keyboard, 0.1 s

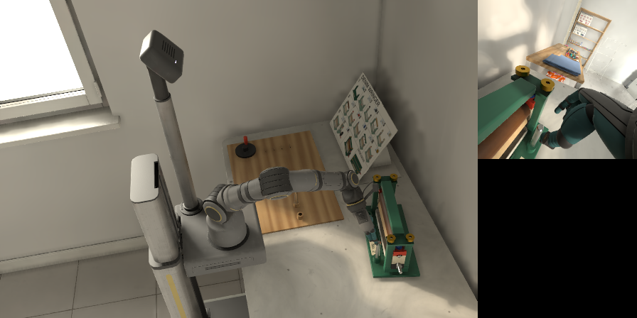R 302 1384 1066, 39 92 0, -2 1 -100, 26, tips 13 12 105, 12 66 105, 5 36 61. Base. Camera 2283, -8 67 73, 99 12 0

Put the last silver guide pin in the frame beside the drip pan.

> a12 r3 w8 q6 j2 x1
